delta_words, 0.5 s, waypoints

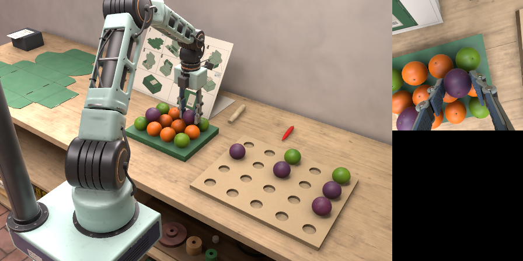R -17 751 1202, -1 100 0, 82 1 -57, 50. Base. Camera 842, 0 56 83, 100 0 0

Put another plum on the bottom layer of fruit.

R down 1 near 1 tipright 1 open 11 B500500500
